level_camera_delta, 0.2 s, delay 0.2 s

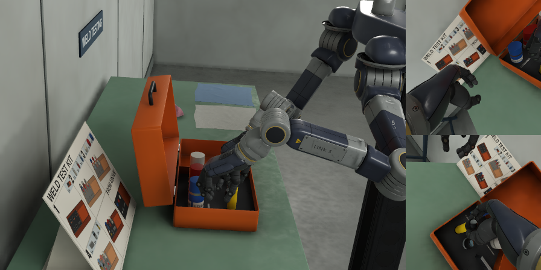R 138 695 1291, 0 100 0, -91 0 -41, 25, tips 15 27 124, 24 66 125, 6 67 125, -10 43 56, -22 42 51. L 82 635 1093, 0 100 0, 97 0 -25, 26, tips 15 -26 124, 23 -67 125, 6 -67 125, -10 -40 66, -22 -39 60. Base. Camera 837, 3 40 92, 100 -7 0

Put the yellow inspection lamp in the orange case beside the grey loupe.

R500502500500500500485t502519494i499491497m500490496r500500500l500500500 L500500500500500500499t500500500i500500500m500500500r500500500l500500500 B500500500
